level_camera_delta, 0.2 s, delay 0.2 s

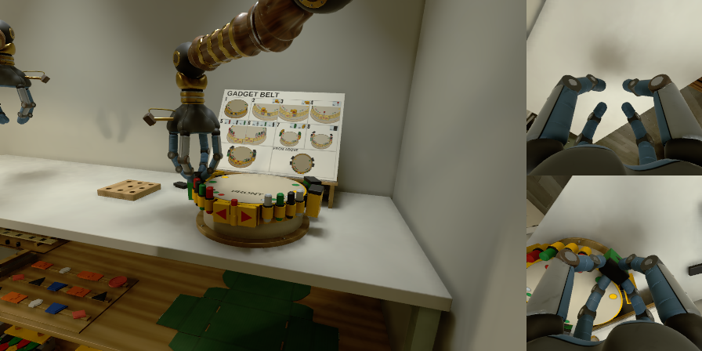R -171 186 724, 4 100 -2, 15 1 99, 48, tips 0 -34 178, 24 0 178, -1 33 178, -22 -1 178. L -888 88 1011, 0 100 0, 97 0 -23, 50, tips 0 35 179, 34 0 178, 0 -35 179, -35 0 179. Base. Camera 303, 1 25 97, 100 -4 0

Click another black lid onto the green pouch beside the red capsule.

R499488500500500500485t500513494i477499488m501480491r521500488 L500499499500500500501t500500500i500500500m500500500r500500500 B500500500
